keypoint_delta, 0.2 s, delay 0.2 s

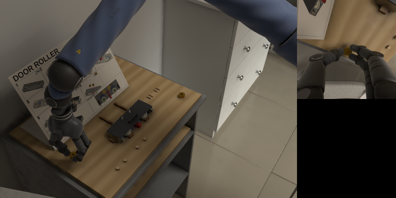R -256 956 740, 0 100 -1, 97 0 -26, 14, tips 0 -19 176, 15 19 178, -15 18 178. Base. Camera 1023, 0 69 72, 100 0 0

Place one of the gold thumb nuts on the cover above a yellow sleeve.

R521478522514500493487500507t500505498i500495499m500496499 B500500500
